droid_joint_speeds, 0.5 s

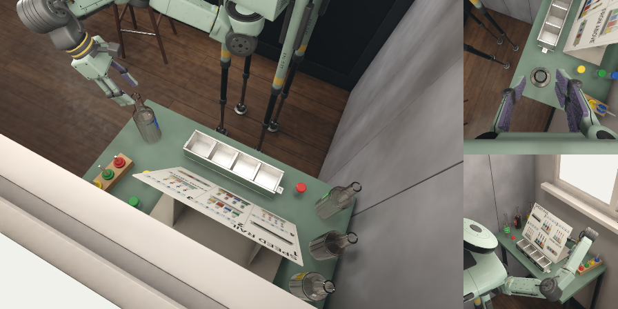R joints 67 111 -71 81 -44 111 -85, 663 -112 247, -18 38 -91, 90 44 0, 55. Torso joints 572. Base. Camera 932 362 847, -40 -20 -90, -54 84 5

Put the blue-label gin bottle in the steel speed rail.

[0.07, -0.09, -0.07, 0.24, -0.05, -0.18, 0.05, 0.88, 0.001, 0.000, 0.000, 0.000]
